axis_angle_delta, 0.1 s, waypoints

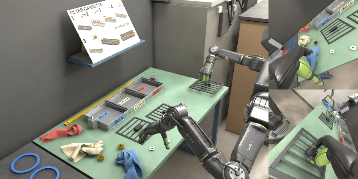R 450 -411 42, 0 0 -100, 10 100 0, 18, tips 15 30 124, 24 64 125, 6 64 125, -10 43 56, -22 42 51. L 424 410 131, 0 0 -100, -100 0 0, 96, tips 15 12 123, 21 -106 124, 4 -106 125, -13 -107 122, -28 -104 102. Base. Camera -14 1237 915, 48 -74 -48, -85 -52 -5

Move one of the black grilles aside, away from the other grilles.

right position: -0.1 0.2 -1.0; gripper: 0.4; thumb: 0.1 0.7 -0.2; index: 0.0 -0.2 0.0; middle: 0.0 -0.4 -0.1; ring: 0.0 0.0 0.0; little: 0.1 -0.1 0.1
left position: 0.0 0.0 0.0; rotation: -0.22 -0.97 -0.02 0.1
